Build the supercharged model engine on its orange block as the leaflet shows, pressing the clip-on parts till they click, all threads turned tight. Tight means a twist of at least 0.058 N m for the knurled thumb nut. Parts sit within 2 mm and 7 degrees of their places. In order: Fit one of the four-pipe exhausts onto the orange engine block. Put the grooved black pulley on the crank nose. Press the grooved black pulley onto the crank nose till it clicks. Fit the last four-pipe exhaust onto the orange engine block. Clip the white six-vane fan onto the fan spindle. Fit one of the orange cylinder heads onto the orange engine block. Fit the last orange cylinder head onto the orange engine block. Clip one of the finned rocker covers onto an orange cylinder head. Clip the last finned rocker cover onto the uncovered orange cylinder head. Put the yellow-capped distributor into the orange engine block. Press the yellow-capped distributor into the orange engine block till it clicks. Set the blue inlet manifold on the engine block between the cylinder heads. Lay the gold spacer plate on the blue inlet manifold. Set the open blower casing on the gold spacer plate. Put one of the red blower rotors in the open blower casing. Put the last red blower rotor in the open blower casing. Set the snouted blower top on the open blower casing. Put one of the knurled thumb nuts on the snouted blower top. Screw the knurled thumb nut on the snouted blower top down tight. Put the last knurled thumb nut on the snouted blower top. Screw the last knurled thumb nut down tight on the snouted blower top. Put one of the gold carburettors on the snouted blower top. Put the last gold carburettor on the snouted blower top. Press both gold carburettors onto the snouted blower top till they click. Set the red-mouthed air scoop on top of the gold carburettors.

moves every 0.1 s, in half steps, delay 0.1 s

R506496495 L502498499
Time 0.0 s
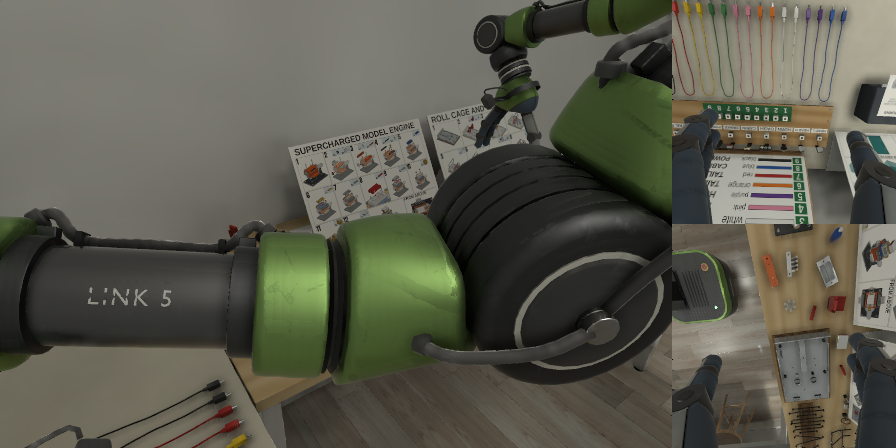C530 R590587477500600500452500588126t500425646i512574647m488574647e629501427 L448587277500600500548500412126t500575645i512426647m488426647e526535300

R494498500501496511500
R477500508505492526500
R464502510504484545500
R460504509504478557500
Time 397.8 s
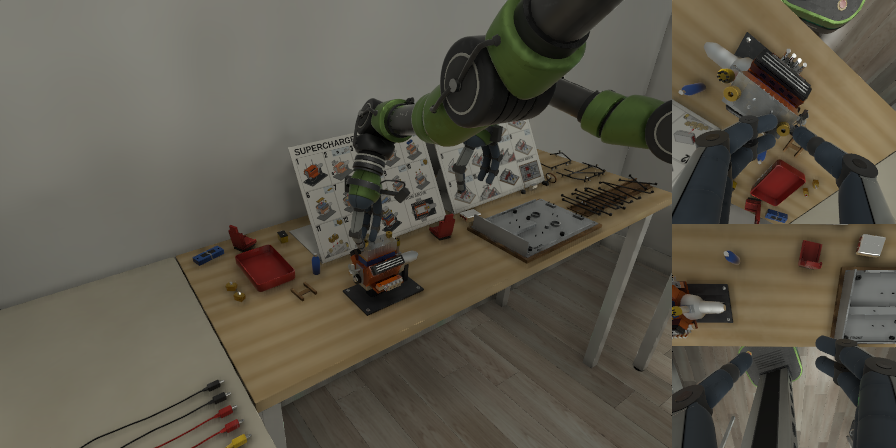C530 R573604474500600500580500560065t500458645i512540646m488540646e634556412 L511621445498600505464504407016t500518645i512484646m488485646e546530383

L502494492512356493500
L504496495509356490500
L501496496506356487500
L501498496500356485500
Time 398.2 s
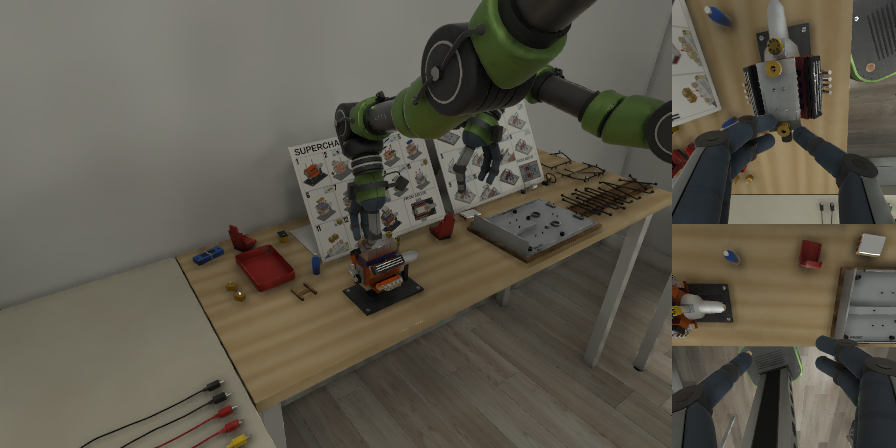C530 R573604474500600500580500560065t500458645i512540646m488540646e634556412 L511620445495599509539510408017t500518645i512484647m488484646e540527384

L501500498496354484500
L502502499494374486500
L503502497497414489500
L503500497
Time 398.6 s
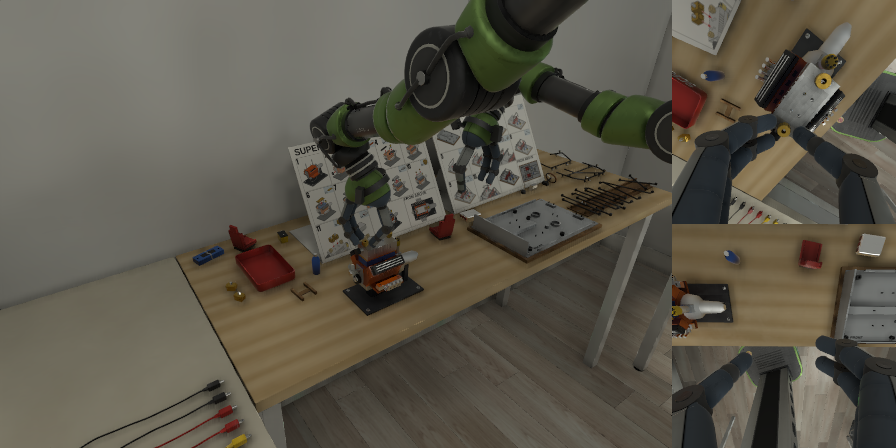C530 R573604474500600500580500560065t500458645i512540646m488540646e634556412 L511621445497600504591504458017t500518645i512484647m488484646e535527382

hold
hold
L501498498500498500500
hold
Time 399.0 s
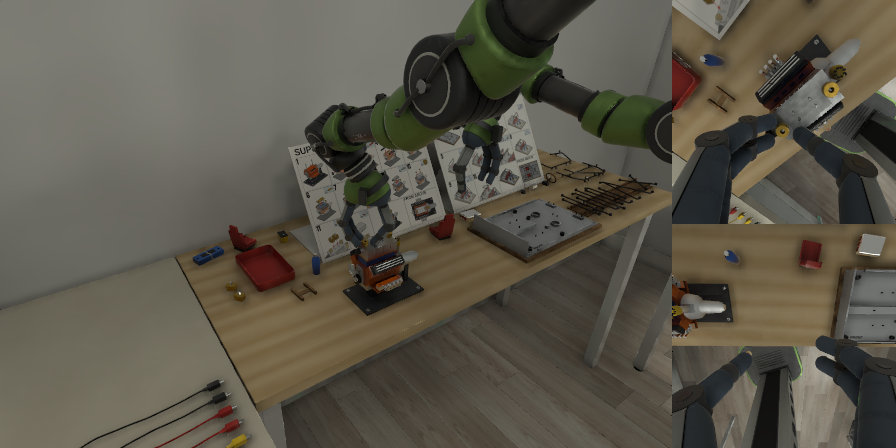C530 R573604474500600500580500560065t500458645i512540646m488540646e634556412 L511621445499600504595502470017t500518645i512484647m488484646e534528379

hold
hold
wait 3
L502498494
hold
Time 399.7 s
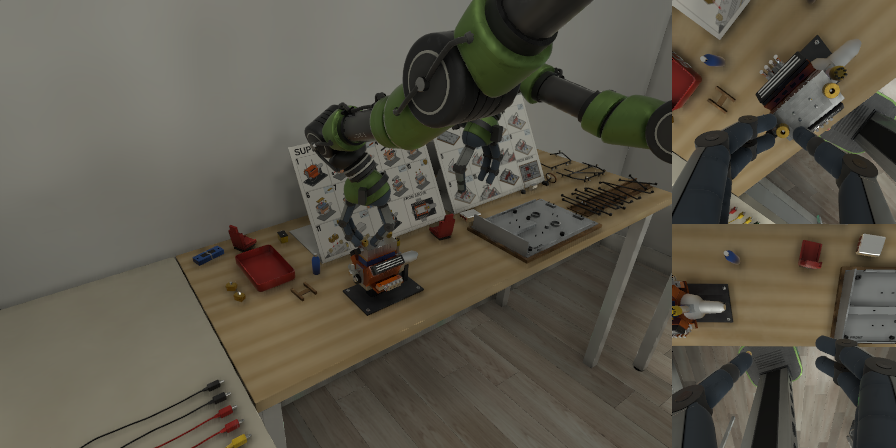C530 R573604474500600500580500560065t500458645i512540646m488540646e634556412 L511621445499600504595502470017t500518645i512484647m488484646e534528380

hold
L501496496
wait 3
L505502497t500498500i500503500m500503500
L507504498t500496500i500505500m500505500
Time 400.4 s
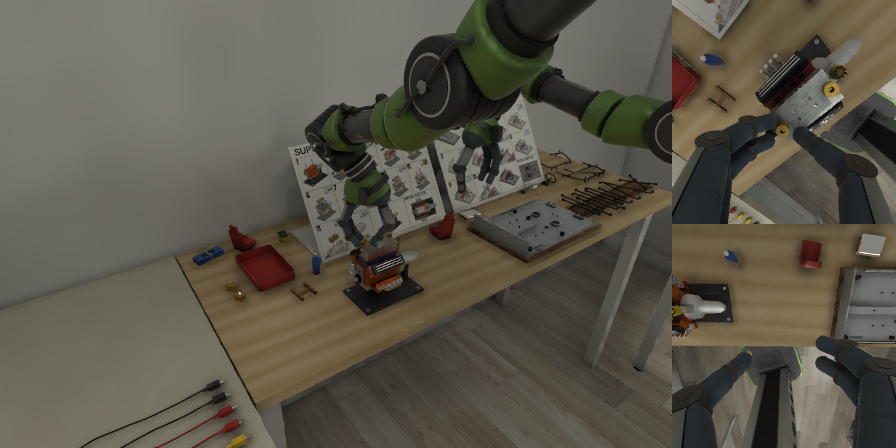C530 R573604474500600500580500560065t500458645i512540646m488540646e634556412 L511621445499600504595502470017t500518645i512484647m488484646e535529379

hold
L503502497501508502500t500496500i500505500m500505500
L502500494503546505500t500496500i500505500m500505500
L500498492505590510500t500496501i500500499m500499500
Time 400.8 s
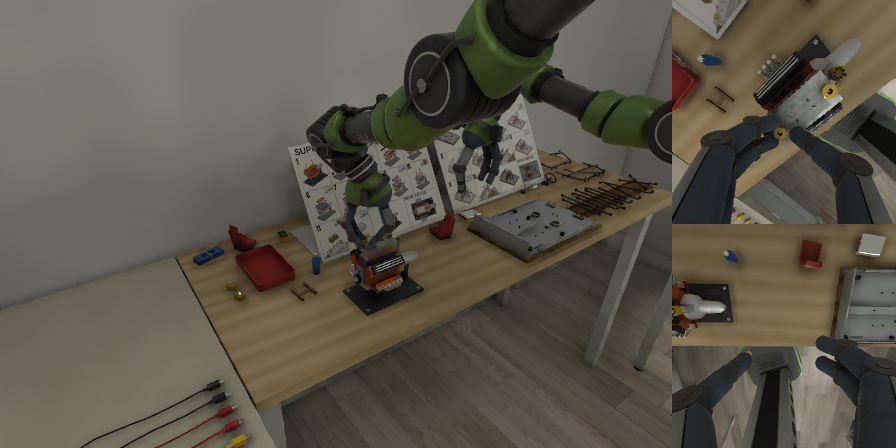C530 R573604474500600500580500560065t500458645i512540646m488540646e634556412 L512622445498600504595503469009t500514645i512488647m488488647e535528380

L501498490505626512500t500496501i500499500
L501498490504644514500t500497498i500505498m500504498
L498500491499652512500t500493496i500509497m500509497
L496500493493646510500t500490494i500512496m500513495
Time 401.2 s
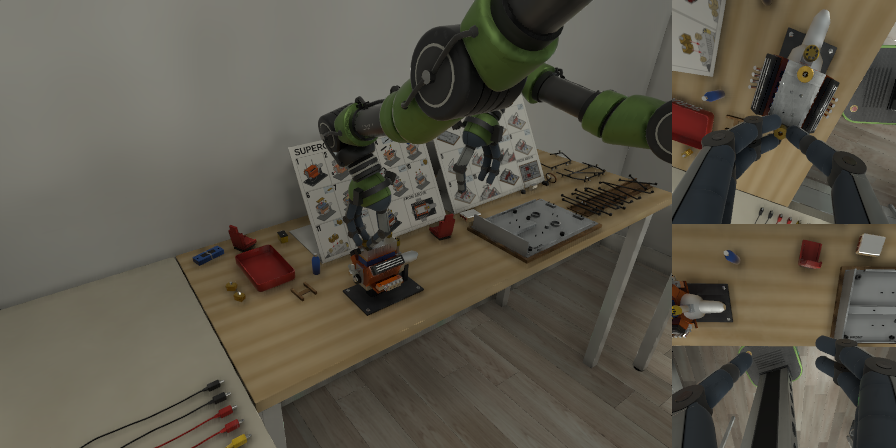C530 R573604474500600500580500560065t500458645i512540646m488540646e634556412 L512621445496600509566509425005t500510646i512489647m488488647e537527383

L498498493490608507500i500509496m500511496
L500498494492564506500i500510496
L501496496495528503500t500491496
hold
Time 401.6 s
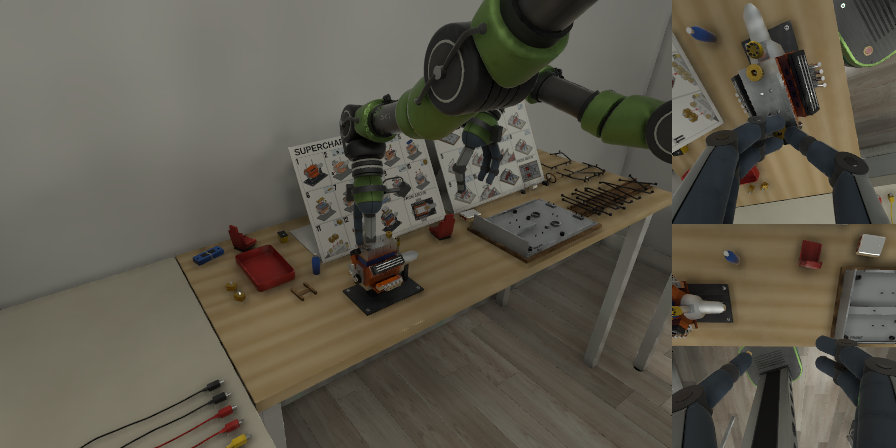C530 R573604474500600500580500560065t500458645i512540646m488540646e634556412 L511622444497600508507508401000t500509644i512492646m488493645e541526385

hold
hold
L502498494499514502500
L502498494499526502500
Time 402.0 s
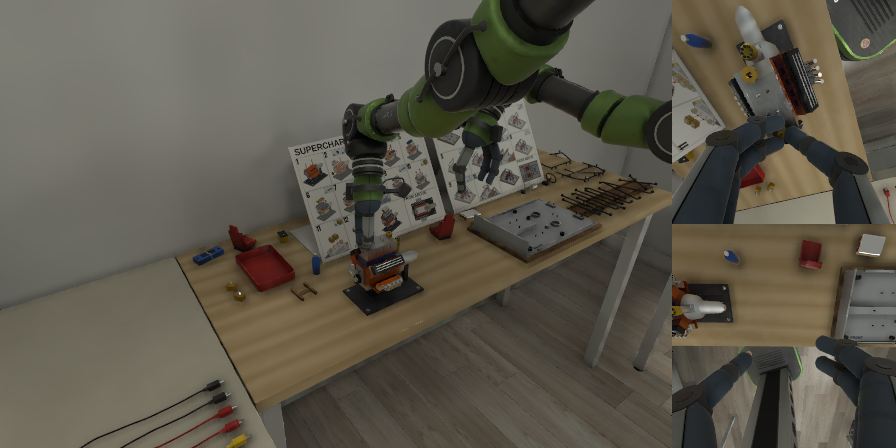C530 R573604474500600500580500560065t500458645i512540646m488540646e634556412 L511622444497600507503507400000t500509644i512492646m488494645e541526386

L502498494499528502500
hold
hold
hold
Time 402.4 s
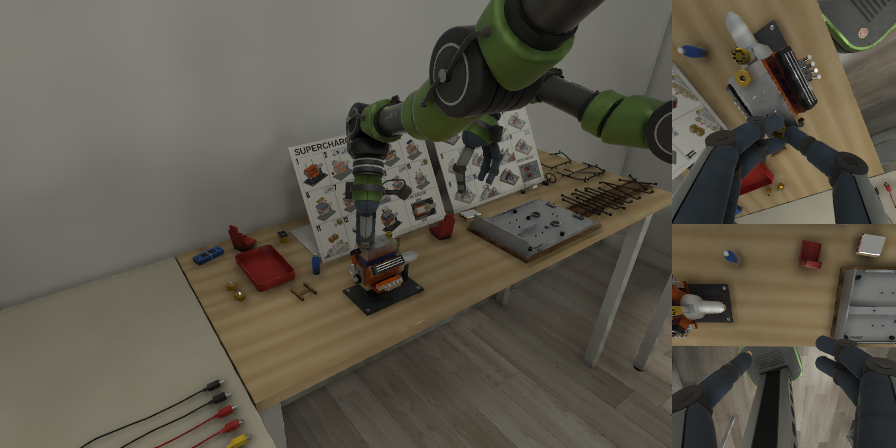C530 R573604474500600500580500560065t500458645i512540646m488540646e634556412 L511622444497600507491507401000t500509644i512491646m488495645e543527385

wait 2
Lt500493497i500509496m500505498
Lt500499499i500503498m500498499
L504496495t500506501i500495500m500491501
Lt500509502i500493500m500489502
Lt500508502i500494500m500489502
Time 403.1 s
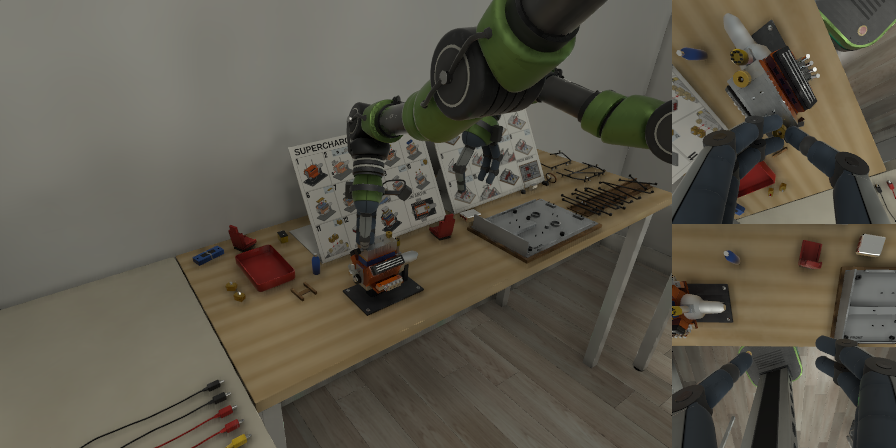C530 R573604474500600500580500560065t500458645i512540646m488540646e634556412 L511622444497600507490506401003t500510644i512489646m488492645e543528384

Li500495500m500493501
L501498498t500501500i500498500
L500496500m500501500
L500494500502480499500i500500501
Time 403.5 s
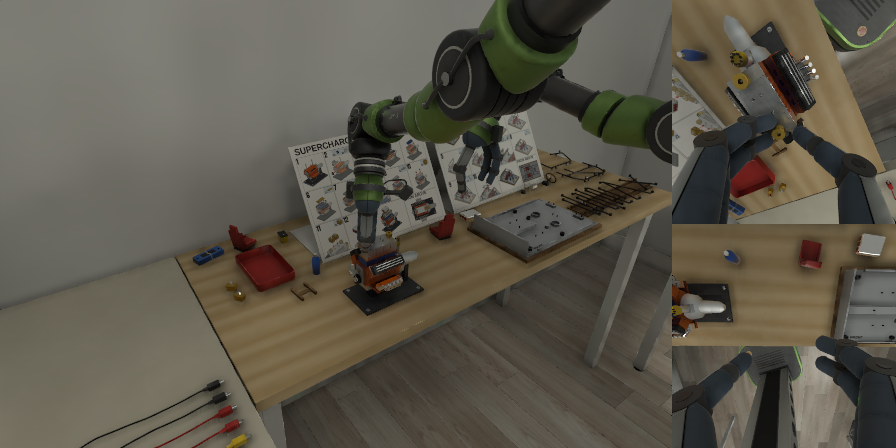C530 R573604474500600500580500560065t500458645i512540646m488540646e634556412 L511621444497600507490506401018t500518645i512483646m488481647e543528384

L500490500505444497500
L501488498507408496500
L501490498509386492500
L501494498507378490500
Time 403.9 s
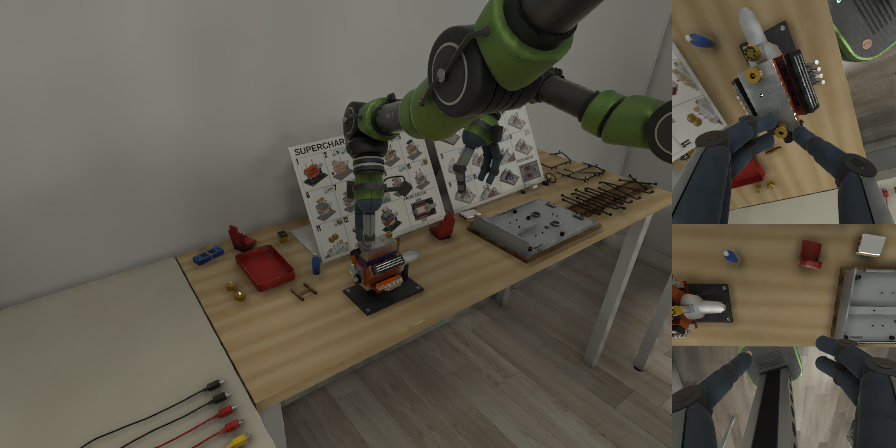C530 R573604474500600500580500560065t500458645i512540646m488540646e634556412 L511621444496600508511509401017t500517645i512484647m488483647e541527384

L503498497501374488500
L501500496498374487500
L501502498494372486500
L501502498495392488500
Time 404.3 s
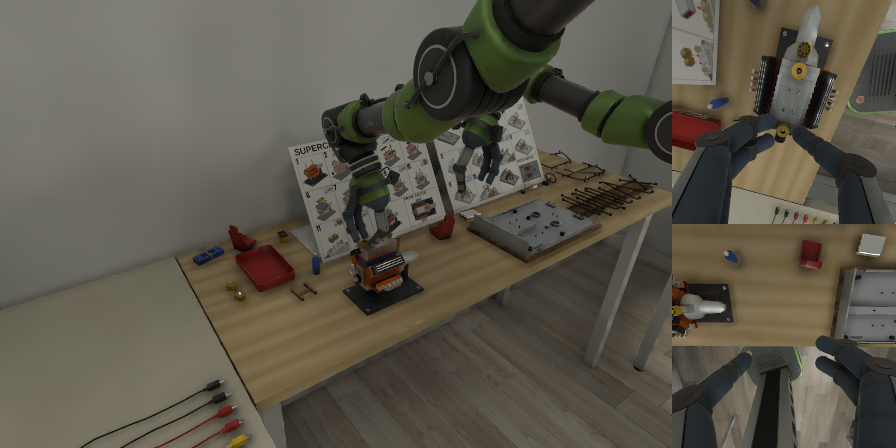C530 R573604474500600500580500560065t500458645i512540646m488540646e634556412 L511620445496600508570509429017t500517645i512484647m488483647e537527382

L501500496496428491500
hold
hold
hold
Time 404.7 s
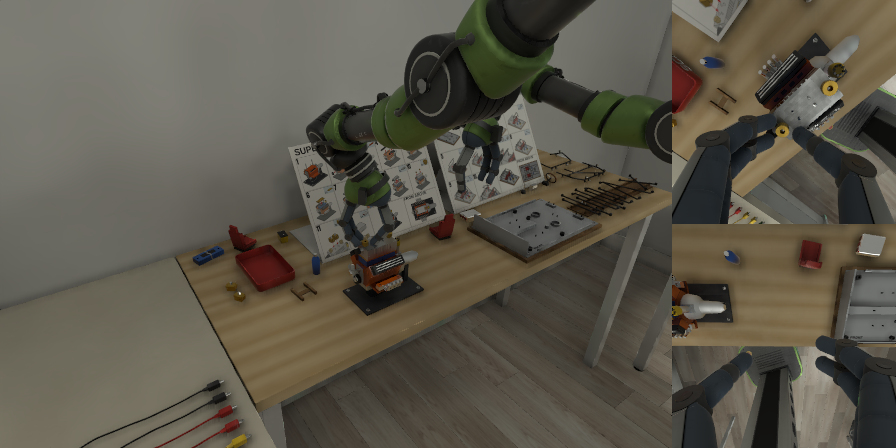C530 R573604474500600500580500560065t500458645i512540646m488540646e634556412 L511621445498600504595503468017t500517645i512484647m488483647e535529379

hold
hold
L504502499t500496501i500506500m500505500
L507504498
L506504500t500495500i500506500m500506500
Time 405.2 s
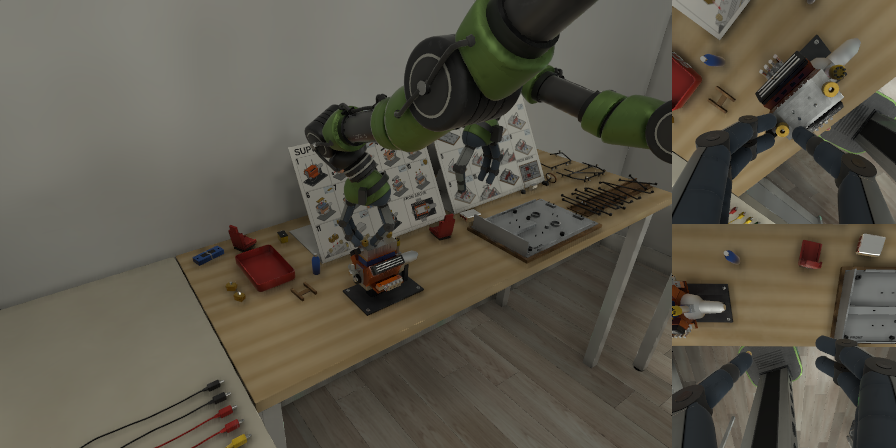C530 R573604474500600500580500560065t500458645i512540646m488540646e634556412 L511621445499600504595503470015t500517645i512485647m488484647e535529379

L505502497499508502500t500494500i500506500m500506500
L504500495503546505500t500494500i500502500m500501500
L502500492505590510500t500497500i500501499
L501500490505626512500t500495497i500506497m500506497
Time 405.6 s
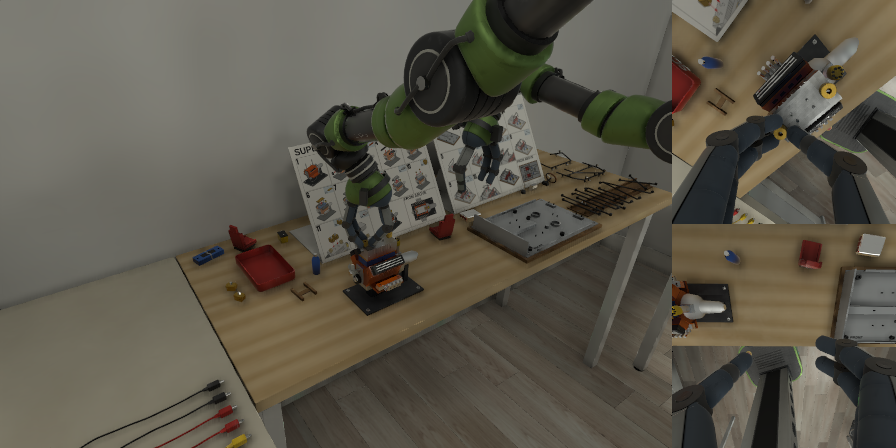C530 R573604474500600500580500560065t500458645i512540646m488540646e634555412 L512621445498600504593503465005t500511646i512490648m488488648e535528381

L498500491504644514500t500491495i500509496m500511496
L498500493499652512500t500487493i500512495m500512495
L498500493493646510500t500488494
L497498495491610508500
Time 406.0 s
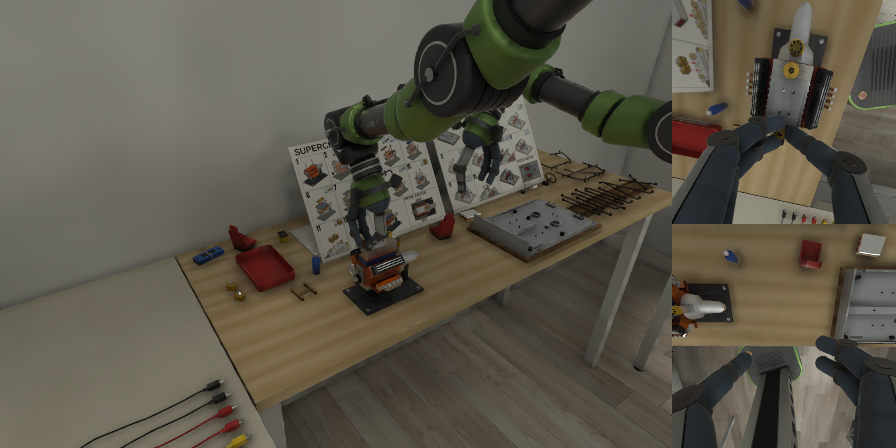C530 R573604474500600500580500560065t500458645i512540646m488540646e634556412 L512622444496599510549510414000t500509644i512494646m488490646e538527384

L499498496492566506500i500507497
hold
hold
hold
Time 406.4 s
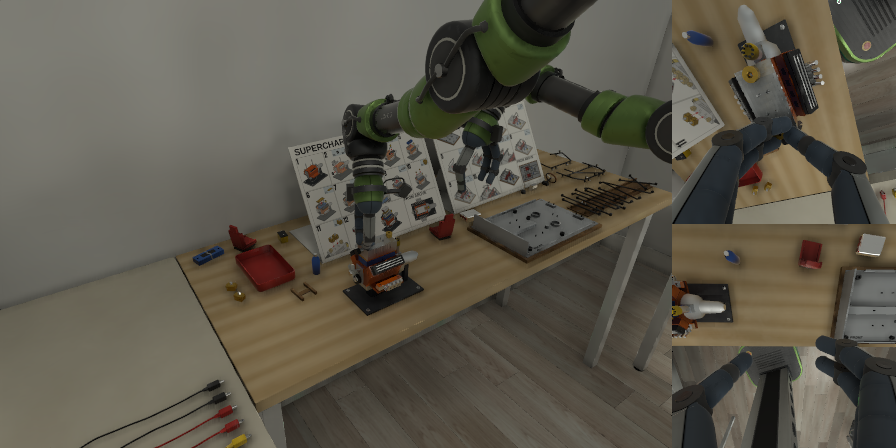C530 R573604474500600500580500560065t500458645i512540646m488540646e634556412 L511622444497600507505507400000t500508644i512500643m488491646e541526386

hold
L502496499500516500500
L502496499499528502500
L502498499499528502500
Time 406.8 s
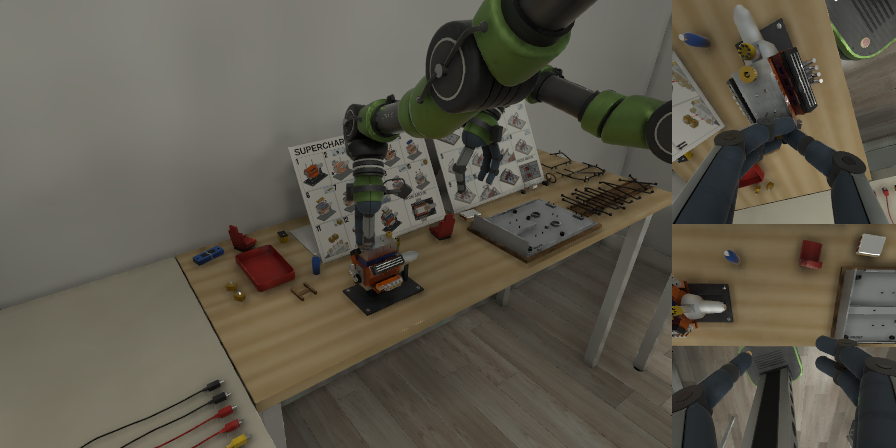C530 R573604474500600500580500560065t500458645i512540646m488540646e634556412 L511622444497600507502507400000t500507644i512502642m488491646e542526386

hold
hold
hold
hold
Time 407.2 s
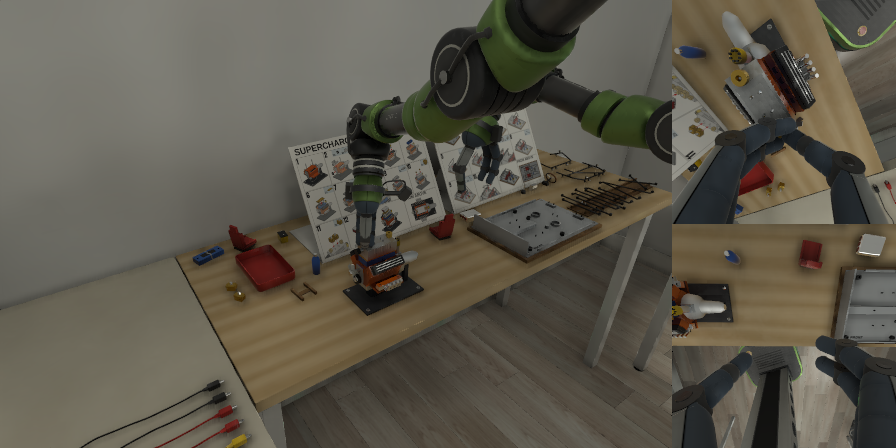C530 R573604474500600500580500560065t500458645i512540646m488540646e634556412 L511622443497600507490506401000t500506643i512503642m488494645e543528384

Li500499501
L506496502t500497498i500495502m500499500
L503496503t500505501i500487504m500490503
Lt500511502i500482504m500484504
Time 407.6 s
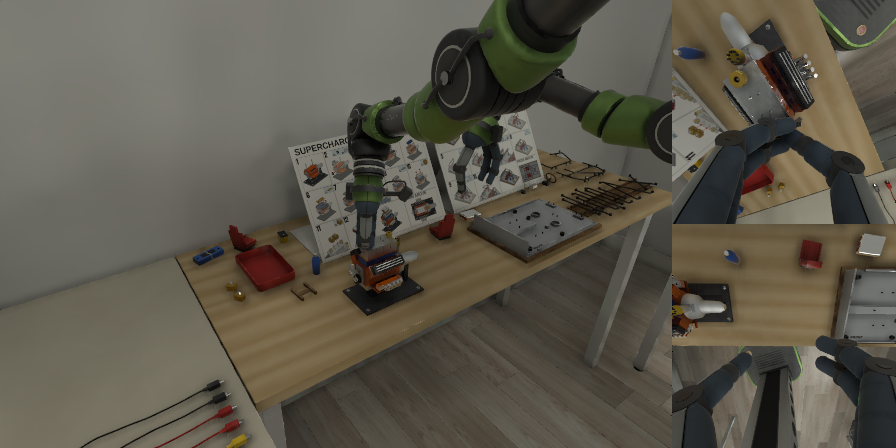C530 R573603474500600500580500560065t500458645i512540646m488540646e634556412 L511622443497600506490506401000t500506643i512502642m488500642e543528384

L503496503t500511503i500482505m500483505
Lt500508502i500481506m500481506
Li500479506m500479506
Li500477506m500478506
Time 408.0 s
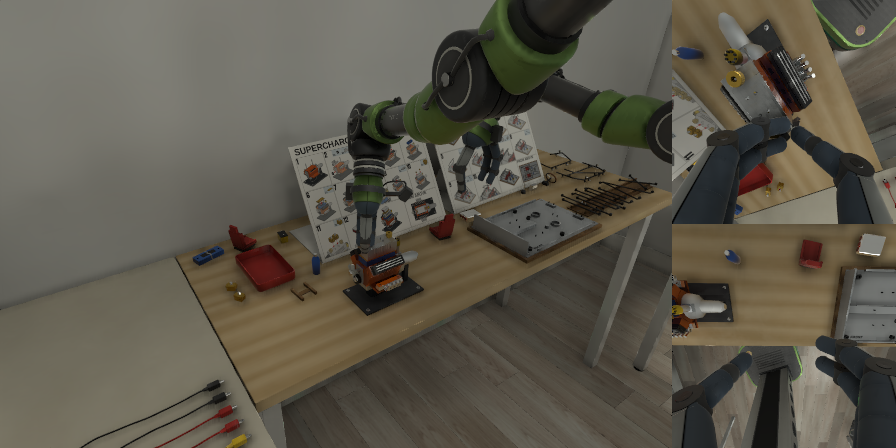C530 R573603474500600500580500560065t500458645i512540646m488540646e634556412 L511622442497600506490506401003t500516645i512497642m488496642e543528384

Li500476506m500476506
Li500474507m500475506
Li500473507m500474506
Li500472507m500472506
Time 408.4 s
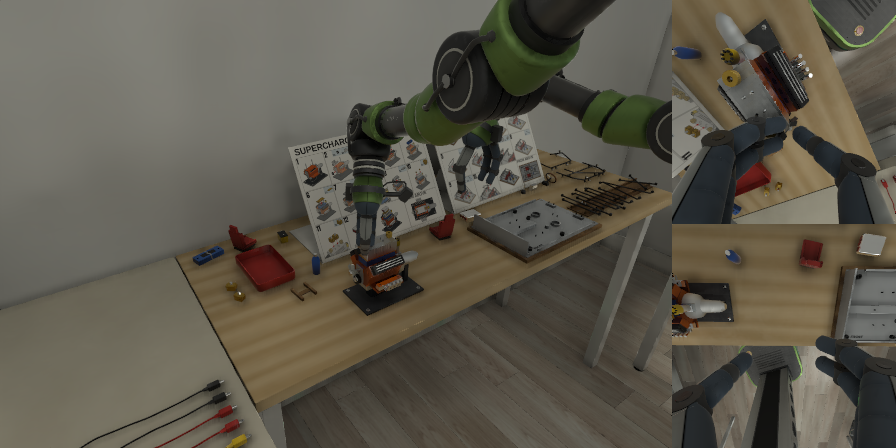C530 R573603473500600500580499560065t500458645i512540646m488540646e634555412 L511622441497600506490505401008t500518646i512493643m488492643e543529383

L505496518504494499500i500470507m500471506
L504492522507464498500i500469507m500470506
L503488524509426496500i500467507m500469506
L503488524512396495500i500466507m500468506
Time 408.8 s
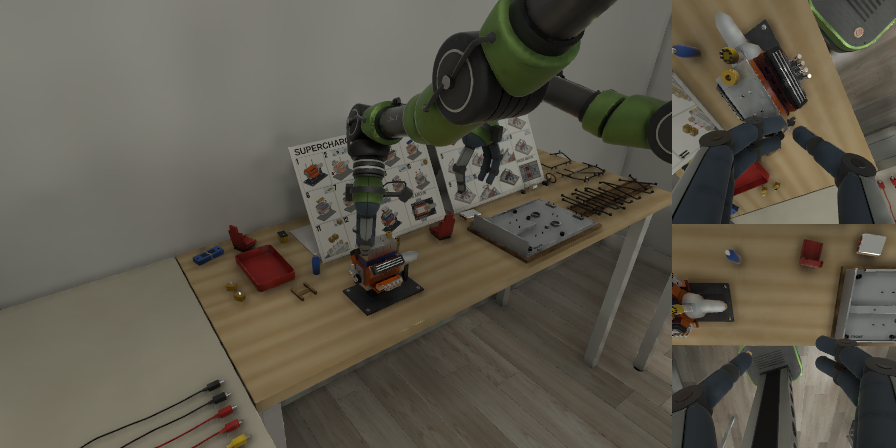C530 R573603473500600501580499560065t500458645i512540646m488540646e634555412 L511621441497600506494506400010t500518646i512491643m488490644e543529383

L501488525510380493500i500464507m500467506
L499492525509374492500i500462507
L494492527505372491500i500460507m500469506
L490496520497370489500i500461505m500487502
